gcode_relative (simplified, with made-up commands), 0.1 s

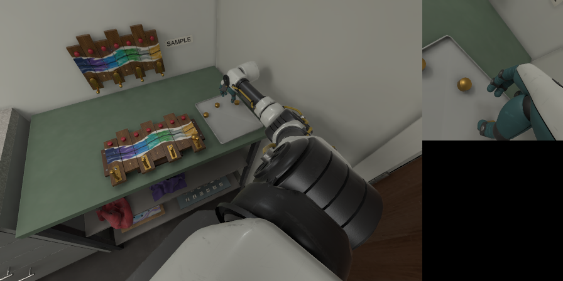R 459 -644 68, -3 -11 -99, 98 -20 0, 48, tips 15 15 124, 24 78 126, 6 78 125, -10 40 66, -21 39 59. Base. Head -48 54. Camera 41 -61 685, 40 -43 -81, -74 -67 0

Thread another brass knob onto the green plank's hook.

G91 G1 X-5.5 Y-12.9 Z-0.6 A-0.1 B-0.2 C-3.0 S47.6
